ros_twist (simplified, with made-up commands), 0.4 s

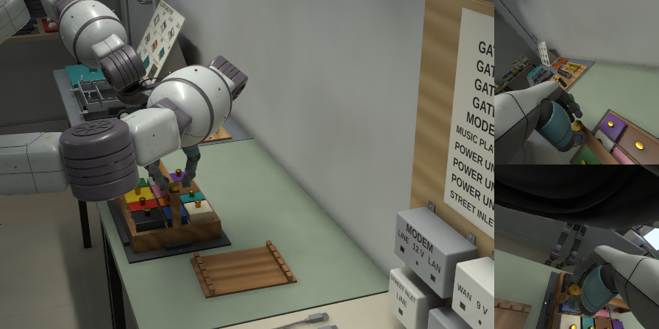R 678 -136 1025, 1 2 -100, -96 29 0, 28, tips 22 33 153, 34 82 155, 9 82 155. L 677 124 1023, 1 -2 -100, -39 -92 2, 28, tips 22 -34 153, 34 -82 155, 9 -82 154. Base. Camera 363 -1605 1708, 29 87 -40, 95 -32 -2

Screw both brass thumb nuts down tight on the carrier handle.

right_twist: {linear: {x: 0.001, y: 0.002, z: -0.006}, angular: {x: 0.01, y: 0.01, z: 0.69}}
right_gripper: {position: 0.028}
right_thumb: {thumb_x: 0.000, thumb_y: 0.000, thumb_z: 0.000}
right_index: {index_x: 0.000, index_y: 0.000, index_z: 0.000}
right_middle: {middle_x: 0.000, middle_y: 0.000, middle_z: 0.000}
left_twist: {linear: {x: 0.001, y: 0.001, z: -0.006}, angular: {x: 0.01, y: 0.00, z: 0.68}}
left_gripper: {position: 0.028}
left_thumb: {thumb_x: 0.000, thumb_y: 0.000, thumb_z: 0.000}
left_index: {index_x: 0.000, index_y: 0.000, index_z: 0.000}
left_middle: {middle_x: 0.000, middle_y: 0.000, middle_z: 0.000}
cmd_vel: {linear: {x: 0.000, y: 0.000}, angular: {z: 0.000}}
